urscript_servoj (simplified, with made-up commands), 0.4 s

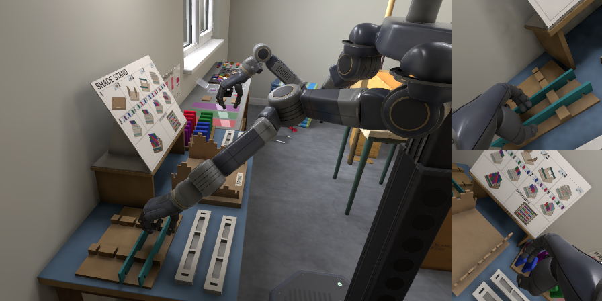R joints 63 48 -49 101 49 -91 -5, 502 -331 243, 0 0 -100, 98 21 0, 30, tips 15 24 124, 24 69 125, 6 69 125, -10 40 66, -21 39 60. L joints -35 73 111 75 -33 -43 -74, 619 217 67, 8 0 -100, -100 3 -8, 32, tips 15 -23 124, 24 -70 125, 6 -70 125, -10 -40 66, -21 -39 60. Torso joints 624. Base. Camera 391 799 644, 9 -88 -47, -99 -13 5
right: servoj([1.0944, 0.8431, -0.8470, 1.7713, 0.8541, -1.5867, -0.0795])
right: rq_move(176)
right: set_thumb([0.015, 0.024, 0.124])
right: set_index([0.024, 0.069, 0.125])
right: set_middle([0.006, 0.069, 0.125])
right: set_ring([-0.010, 0.040, 0.066])
right: set_little([-0.021, 0.039, 0.060])
left: servoj([-0.6129, 1.2800, 1.9457, 1.3004, -0.5828, -0.7573, -1.2956])
left: rq_move(170)
left: set_thumb([0.015, -0.023, 0.124])
left: set_index([0.024, -0.070, 0.125])
left: set_middle([0.006, -0.070, 0.125])
left: set_ring([-0.010, -0.040, 0.066])
left: set_little([-0.021, -0.039, 0.060])
set_torso([0.624])
set_base([0.000, 0.000, 0.0000])

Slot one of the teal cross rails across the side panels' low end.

right: servoj([1.0922, 0.8444, -0.8473, 1.7671, 0.8538, -1.5869, -0.0786])
right: rq_move(175)
right: set_thumb([0.015, 0.025, 0.124])
right: set_middle([0.006, 0.070, 0.125])
right: set_ring([-0.010, 0.041, 0.066])
left: servoj([-0.6108, 1.2753, 1.9449, 1.2948, -0.5777, -0.7538, -1.2976])
left: rq_move(184)
left: set_thumb([0.015, -0.028, 0.124])
left: set_index([0.024, -0.067, 0.125])
left: set_middle([0.006, -0.066, 0.125])
left: set_little([-0.021, -0.039, 0.059])
set_base([0.000, 0.000, -0.0002])
